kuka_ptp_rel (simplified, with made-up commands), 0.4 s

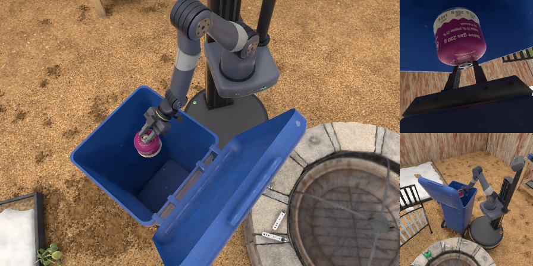R joints 63 46 112 13 -28 -6, 276 -466 490, 26 -73 -63, 94 34 0, 32. Torso joints 524. Camera 781 -336 1555, -40 8 -91, 26 97 -3

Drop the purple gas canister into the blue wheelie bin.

PTP_REL {A1 0.02, A2 1.47, A3 -0.23, A4 -0.50, A5 -1.21, A6 0.56}
GRIP(0.0)
